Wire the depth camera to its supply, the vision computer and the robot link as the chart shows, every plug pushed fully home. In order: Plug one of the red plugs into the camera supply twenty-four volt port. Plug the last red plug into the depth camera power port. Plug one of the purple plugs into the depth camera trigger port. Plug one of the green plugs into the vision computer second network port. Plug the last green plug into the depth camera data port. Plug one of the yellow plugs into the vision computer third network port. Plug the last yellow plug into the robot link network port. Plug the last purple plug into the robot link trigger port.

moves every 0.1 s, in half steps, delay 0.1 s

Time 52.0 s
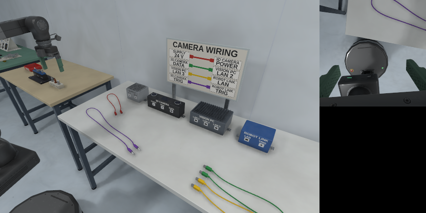C533 R347589493500600500594500466110e290524420

hold
B500498500
B501492500
R500500498 B501484500
R504500498 B502475500
B502467500
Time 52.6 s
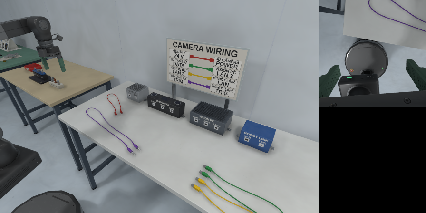C533 R353589491500600500594500466110e296524419

B503461500
B504455500
B504448500
B504443500
B504439500
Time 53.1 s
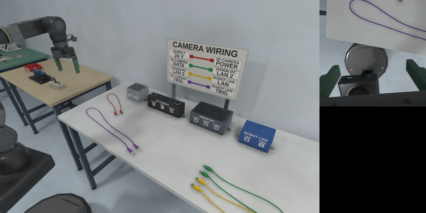C533 R378589484500600500594500466110e321524411

B505435500
B505432500
B505430499
B505430499
B506430500
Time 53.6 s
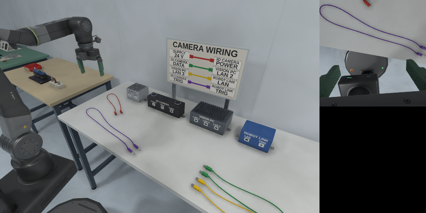C533 R415589473500600500594500465110e357524401

B506432500
B505434500
B504436500
B504440500
B504445500
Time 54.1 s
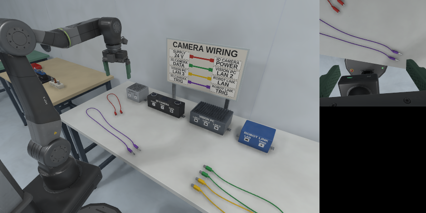C533 R449589463500600500594500465110e392524391

B504451500
B504457500
B503464500
B502471500
B501479500
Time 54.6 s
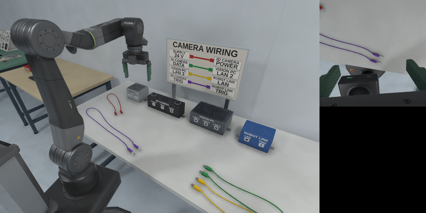C533 R471589458500600500594500465110e413524385

B501487500
hold
hold
hold
hold
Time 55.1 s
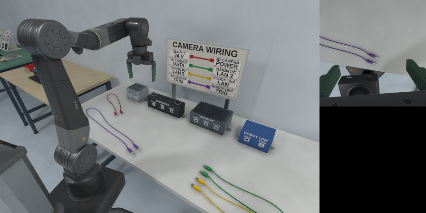C533 R474589457500600500594500465110e416524384

hold
R490510512500502500460
R477520527500508500460
R467534545502522498460
R459542555504540498460
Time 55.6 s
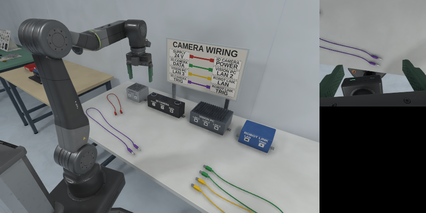C533 R470593463501600501591500458076e417525387

R454546559504554498460
R457544557504562496471
R459544557506566496500
R461544555506566496500
R461546555504566496500
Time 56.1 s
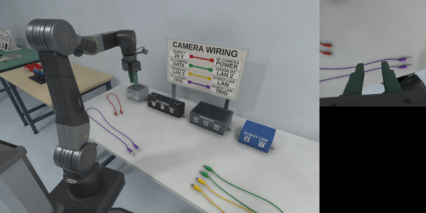C533 R458606479505600503553500415028e417526396

R459546555502566494500
R459546553502566494500
R461546553502568494500
R461546553502568494500
R461546551502566494500
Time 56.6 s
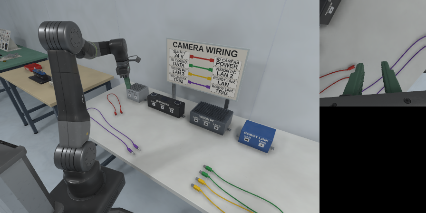C533 R447619494512599498492499400028e416530411

R461548549500566496500
R461548549500566496500
R459550549498566494500
R459550547498566494500
R461550547498566496500
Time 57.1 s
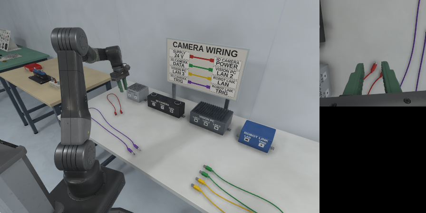C533 R436633508513598489435500424028e412539431

R461550545498564498500
R463554543496556498500
R465554543498546498500
R469550537498528500500
R475544529500512500500
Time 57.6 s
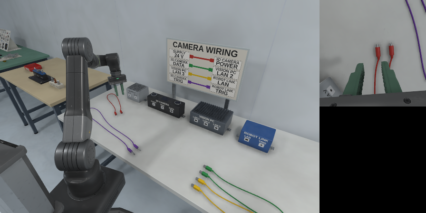C533 R426648520508598480408500462028e409552449

R483532520
R490520512502502500500
hold
R500502498
hold
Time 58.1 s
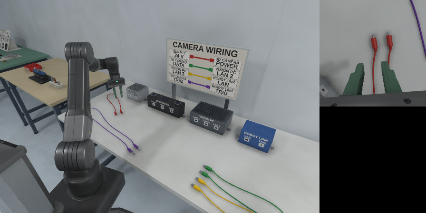C533 R423653524508598481407500464028e408555452

hold
hold
hold
R502496496
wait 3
R504512486500498500500
R507528474500494500500
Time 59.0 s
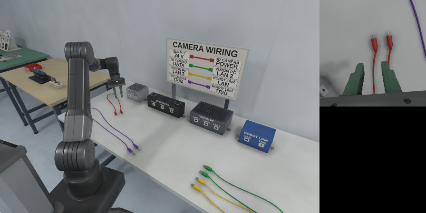C533 R424653523508598481407500464028e408555452

R507548466500490500500
R507564462500490500500
R507568470500492500500
R507560480
R504550488
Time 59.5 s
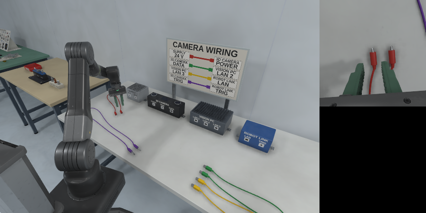C533 R425669515509598481410500457028e408557454

R502540492
R500528496
R500516498
R500506498
hold
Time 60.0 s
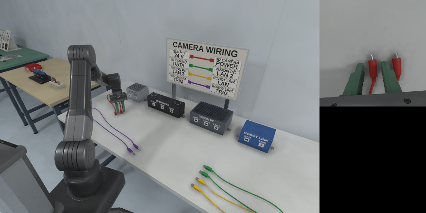C533 R426677514509598481410500457028e408560456

hold
R500498498500500500472
hold
hold
hold
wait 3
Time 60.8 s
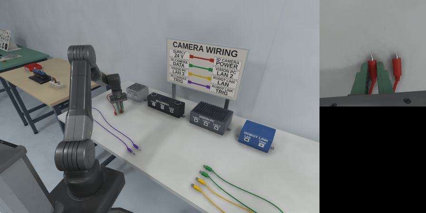C533 R426677514509598481410500457012e408560456

hold
R502496498
R502482500
R504468504500496500500
R508466510502480500500
R512470514500464500500
R514478516500446500500
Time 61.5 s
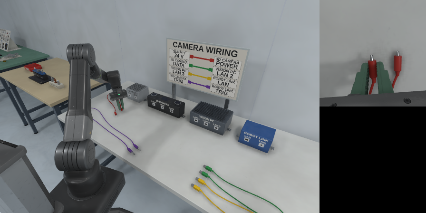C533 R427671517512598483417500444012e408557454

R516482518500432500500
R515484520500426500500
R515486522502426500500
R515490524502426500500
R515492524500426500500
